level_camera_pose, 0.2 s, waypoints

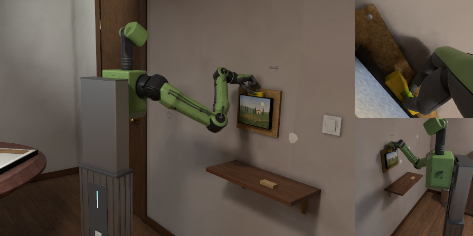R 433 197 1842, 69 71 -14, 66 -54 52, 6, tips 15 30 125, 16 58 126, 7 43 67, -10 41 59. Base. Camera 1517, 0 19 98, 100 -2 0
R608549711569571486566446552006t500500500i500500500m500500500r500500500 B500500500

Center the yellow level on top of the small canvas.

R608549711569571486567446552006t500503500i499504500m500500502r500499504
